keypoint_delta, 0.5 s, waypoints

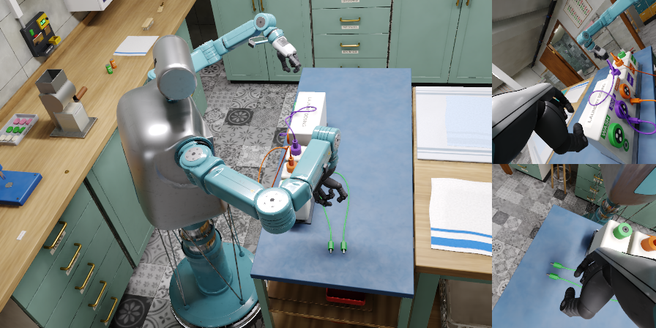R 112 1121 932, 50 73 -46, -69 66 29, 14, tips 17 26 107, 17 67 107, 6 44 74. L 27 1028 1516, 20 94 -27, -56 34 76, 14, tips 17 -27 107, 17 -68 107, 6 -44 74. Base. Camera 2158, -10 69 71, 99 15 0

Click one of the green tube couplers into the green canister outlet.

R528589471478526513467514503t500499500i500500500m500500500 L500500500t500500500i500500500m500500500
